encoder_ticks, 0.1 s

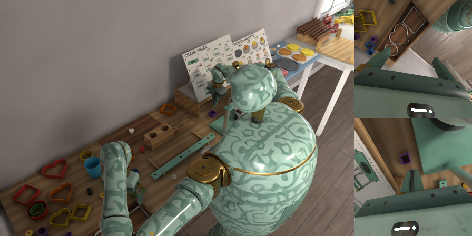R joints 96 51 -110 73 -108 85 89, 541 -398 950, 0 0 -100, -100 6 0, 7. L joints 91 103 -69 137 -122 126 -70, 257 416 1117, -1 1 -100, -86 -50 0, 110. Torso joints 372. Base. Camera -276 655 1943, 56 -51 -65, -67 -74 0
3144,2629,796,2873,820,3013,3059,7,3085,3224,1265,3604,663,3487,1254,110,372,0,0,2048

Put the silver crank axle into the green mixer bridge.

3193,2680,786,2900,816,3061,3006,0,3085,3224,1264,3604,663,3487,1254,110,372,0,0,2048
